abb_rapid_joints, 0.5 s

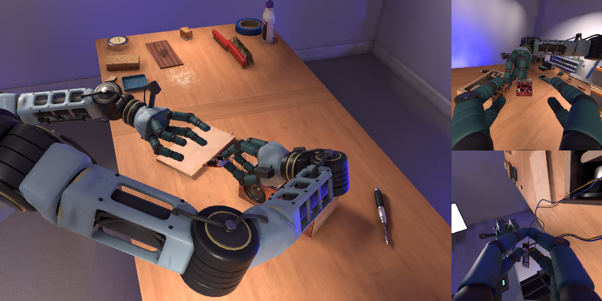R joints 20 74 -27 74 -32 86 -89, 447 -362 163, 14 94 -32, -24 -29 -93, 0, tips 19 -4 131, 19 7 132, -19 10 131, -19 -13 131. L joints 46 0 -65 76 -70 34 -146, 423 -272 189, -6 -99 -9, -97 4 22, 72, tips 19 45 132, 19 -43 131, -19 -44 132, -19 44 132. Torso joints 736. Camera -202 -676 779, 68 35 -64, 47 -88 2
T_ROB_R: MoveAbsJ [19.6,73.6,-27.3,73.9,-31.8,86.3,-88.9], vmax, fine, tool0;
T_ROB_R: g_MoveTo 0.0;
T_ROB_R: Set_thumb [18.6,-3.7,131.5];
T_ROB_R: Set_index [18.6,6.5,132.5];
T_ROB_R: Set_middle [-18.6,10.1,131.1];
T_ROB_R: Set_ring [-18.6,-12.8,131.3];
T_ROB_L: MoveAbsJ [46.1,-0.1,-64.7,75.7,-70.0,34.0,-145.6], vmax, fine, tool0;
T_ROB_L: g_MoveTo 72.0;
T_ROB_L: Set_thumb [18.6,44.8,131.6];
T_ROB_L: Set_index [18.6,-43.4,131.3];
T_ROB_L: Set_middle [-18.6,-43.7,131.5];
T_ROB_L: Set_ring [-18.6,43.8,131.6];
Set_torso [736.4];

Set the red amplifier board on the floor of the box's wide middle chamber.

T_ROB_R: MoveAbsJ [43.5,67.1,-32.9,65.4,-58.4,91.6,-81.9], vmax, fine, tool0;
T_ROB_R: g_MoveTo 0.5;
T_ROB_R: Set_thumb [18.6,10.6,124.0];
T_ROB_R: Set_index [18.6,-15.9,119.8];
T_ROB_R: Set_middle [-18.6,-10.2,121.1];
T_ROB_R: Set_ring [-18.6,7.4,121.5];
T_ROB_L: MoveAbsJ [65.4,18.7,-82.6,105.0,-113.9,25.9,-82.5], vmax, fine, tool0;
T_ROB_L: g_MoveTo 111.7;
T_ROB_L: Set_thumb [18.6,66.3,130.9];
T_ROB_L: Set_index [18.6,-66.4,131.0];
T_ROB_L: Set_middle [-18.6,-66.2,131.2];
T_ROB_L: Set_ring [-18.6,65.8,131.3];
